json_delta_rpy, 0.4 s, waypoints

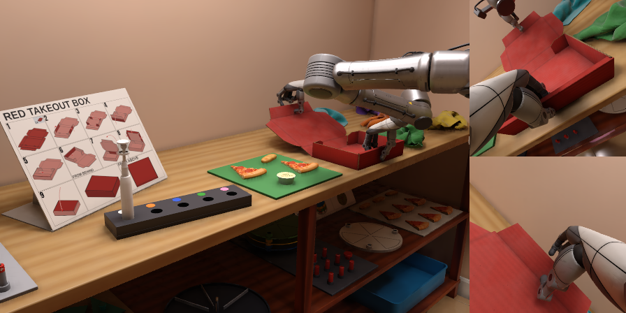R 831 -169 997, 32 -9 -94, 95 5 31, 29, tips 15 19 122, 17 82 124, 7 47 80, -11 44 72. L 413 -67 904, 0 0 -100, -98 19 0, 3, tips 18 -43 132, 25 -62 134, 7 -63 134, -11 -64 131. Base. Camera -84 1408 1360, 57 -76 -30, -80 -60 0

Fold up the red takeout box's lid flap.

{"right": {"position": {"x": -20.8, "y": 4.7, "z": -18.8}, "rotation": {"roll": 0.2, "pitch": -8.7, "yaw": 0.6}, "thumb": {"thumb_x": -0.4, "thumb_y": -0.8, "thumb_z": 0.5}, "index": {"index_x": 0.0, "index_y": 0.1, "index_z": 0.0}, "middle": {"middle_x": 0.0, "middle_y": 0.0, "middle_z": -0.1}, "ring": {"ring_x": 0.0, "ring_y": 0.1, "ring_z": 0.0}}, "left": {"position": {"x": 0.7, "y": 0.3, "z": -2.4}, "rotation": {"roll": 0.3, "pitch": 0.3, "yaw": 0.3}, "grip": 0.00, "thumb": {"thumb_x": 8.0, "thumb_y": -33.0, "thumb_z": -19.0}, "index": {"index_x": -2.9, "index_y": 17.4, "index_z": -7.3}, "middle": {"middle_x": -0.4, "middle_y": 7.6, "middle_z": -3.1}, "ring": {"ring_x": -0.2, "ring_y": 8.1, "ring_z": -2.8}}}
